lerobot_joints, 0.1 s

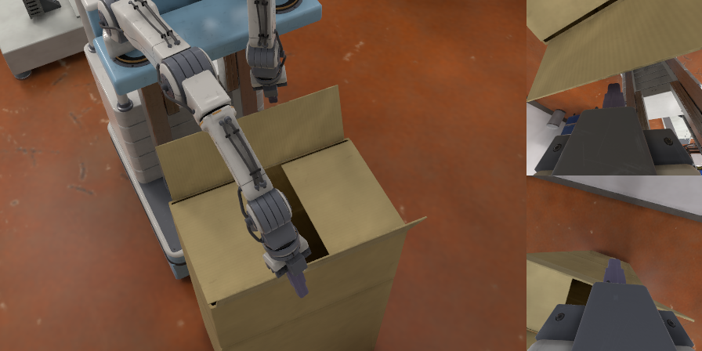R joints -5 70 46 8 48 -10, 941 -105 929, 26 13 -96, 18 -98 -9, 0. L joints -33 33 142 -3 24 15, 444 85 920, -26 20 -95, -37 -92 -9, 0. Torso joints 780. Camera 1426 -381 2109, -53 23 -81, 45 89 -4
{"right_j1.pos": -4.6, "right_j2.pos": 70.3, "right_j3.pos": 45.7, "right_j4.pos": 8.5, "right_j5.pos": 48.3, "right_j6.pos": -9.8, "right_grip.pos": 0, "left_j1.pos": -33.1, "left_j2.pos": 32.9, "left_j3.pos": 141.7, "left_j4.pos": -3.5, "left_j5.pos": 24.3, "left_j6.pos": 15.4, "left_grip.pos": 0, "t1.pos": 779.7}

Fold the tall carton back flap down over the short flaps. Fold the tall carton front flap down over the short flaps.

{"right_j1.pos": -4.9, "right_j2.pos": 73.1, "right_j3.pos": 48.3, "right_j4.pos": 9.2, "right_j5.pos": 39.8, "right_j6.pos": -11.5, "right_grip.pos": 0, "left_j1.pos": -33.8, "left_j2.pos": 39.8, "left_j3.pos": 139.5, "left_j4.pos": -2.7, "left_j5.pos": 21.5, "left_j6.pos": 13.3, "left_grip.pos": 1, "t1.pos": 779.9}
